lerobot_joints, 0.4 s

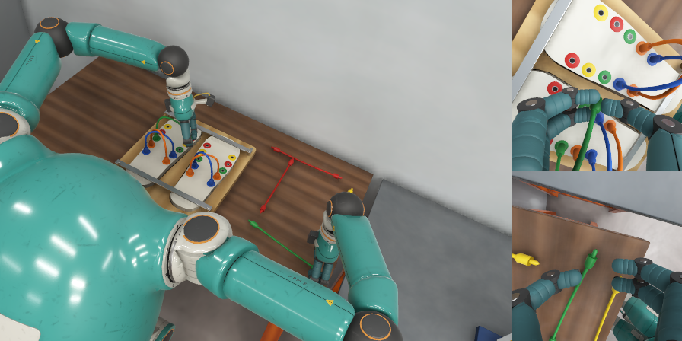R joints 117 132 -96 135 -82 77 10, 305 -436 808, -2 -1 -100, -96 -29 3, 32, tips 0 -25 129, 12 24 130, -12 24 131. L joints 116 53 -68 110 -80 79 -66, 450 -1 856, -5 -27 -96, -86 -48 18, 1, tips 0 12 129, 12 -5 130, -12 -7 131. Torso joints 330. Base. Camera -280 -398 1752, 62 17 -76, 43 -89 15
{"right_j1.pos": 116.6, "right_j2.pos": 131.5, "right_j3.pos": -96.2, "right_j4.pos": 135.3, "right_j5.pos": -82.1, "right_j6.pos": 76.9, "right_j7.pos": 10.4, "right_grip.pos": 26, "right_thumb_x.pos": 0.0, "right_thumb_y.pos": -25.3, "right_thumb_z.pos": 129.4, "right_index_x.pos": 11.5, "right_index_y.pos": 24.0, "right_index_z.pos": 130.5, "right_middle_x.pos": -11.5, "right_middle_y.pos": 24.0, "right_middle_z.pos": 130.6, "left_j1.pos": 115.8, "left_j2.pos": 53.0, "left_j3.pos": -67.8, "left_j4.pos": 110.1, "left_j5.pos": -79.7, "left_j6.pos": 79.5, "left_j7.pos": -66.1, "left_grip.pos": 1, "left_thumb_x.pos": 0.0, "left_thumb_y.pos": 12.4, "left_thumb_z.pos": 129.4, "left_index_x.pos": 11.5, "left_index_y.pos": -5.0, "left_index_z.pos": 129.6, "left_middle_x.pos": -11.5, "left_middle_y.pos": -7.3, "left_middle_z.pos": 130.5, "t1.pos": 329.5, "forward.pos": 0.0, "left.pos": 0.0, "turn_left.pos": 0.0}

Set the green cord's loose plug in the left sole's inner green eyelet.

{"right_j1.pos": 116.6, "right_j2.pos": 131.5, "right_j3.pos": -96.2, "right_j4.pos": 135.3, "right_j5.pos": -82.1, "right_j6.pos": 76.9, "right_j7.pos": 10.4, "right_grip.pos": 25, "right_thumb_x.pos": 0.0, "right_thumb_y.pos": -25.2, "right_thumb_z.pos": 129.4, "right_index_x.pos": 11.5, "right_index_y.pos": 24.2, "right_index_z.pos": 130.4, "right_middle_x.pos": -11.5, "right_middle_y.pos": 23.3, "right_middle_z.pos": 130.4, "left_j1.pos": 124.6, "left_j2.pos": 46.2, "left_j3.pos": -75.7, "left_j4.pos": 103.3, "left_j5.pos": -79.1, "left_j6.pos": 93.0, "left_j7.pos": -37.9, "left_grip.pos": 0, "left_thumb_x.pos": 0.0, "left_thumb_y.pos": 6.4, "left_thumb_z.pos": 126.5, "left_index_x.pos": 11.5, "left_index_y.pos": -0.9, "left_index_z.pos": 128.6, "left_middle_x.pos": -11.5, "left_middle_y.pos": -3.2, "left_middle_z.pos": 128.3, "t1.pos": 329.5, "forward.pos": -0.1, "left.pos": -0.1, "turn_left.pos": 0.0}
